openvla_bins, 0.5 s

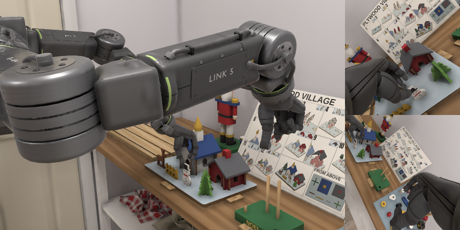R 175 53 654, 3 96 27, 56 -24 80, 24, tips 13 14 91, 14 65 91, 5 36 62, -9 34 55, -18 33 50. L 42 125 1099, 10 95 31, -84 25 -48, 19, tips 12 -24 104, 20 -55 105, 3 -55 105, -9 -34 51, -19 -33 46. Base. Camera 1280, -4 -96 -27

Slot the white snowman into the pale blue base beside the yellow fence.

128 128 128 128 128 128 78 128 128 128 128 128 128 128 128 128 128 128 128 128 128 128 126 121 117 128 128 128 101 128 135 128 128 121 128 129 121 128 128 128 131 128 128 129 128 128 128
